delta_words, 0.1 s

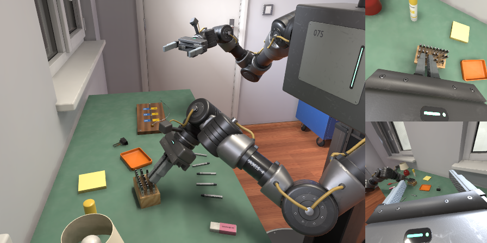R -18 230 1039, -59 7 -80, -80 -4 59, 110. L -77 456 576, -64 73 -24, -36 0 93, 7. Camera 527, 0 45 89, 100 1 0

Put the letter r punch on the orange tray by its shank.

R right 0 L down 14 cw 1 open 1
